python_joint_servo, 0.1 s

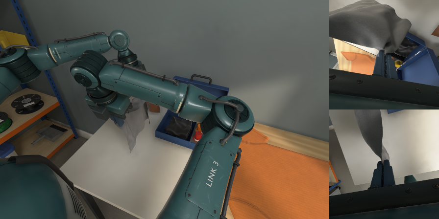R joints 100 13 -76 110 90 -105 97, 372 11 245, 26 -1 -97, -2 -100 1, 2. L joints 102 19 -88 70 115 -83 154, 530 7 245, -4 -39 -92, 98 18 -12, 2. Torso joints 364. Base. Camera 78 -235 605, 73 24 -64, 35 -93 5
right.servo_j([1.754, 0.222, -1.321, 1.918, 1.578, -1.825, 1.701])
right.gripper.move(0.002)
left.servo_j([1.785, 0.326, -1.532, 1.220, 2.005, -1.449, 2.694])
left.gripper.move(0.002)
torso.move(0.364)
base.move(0.000, 0.000, 0.000)

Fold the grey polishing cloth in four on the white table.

right.servo_j([1.792, 0.226, -1.343, 1.916, 1.610, -1.800, 1.705])
right.gripper.move(0.000)
left.servo_j([1.741, 0.390, -1.490, 1.260, 2.044, -1.379, 2.707])
left.gripper.move(0.000)
torso.move(0.362)
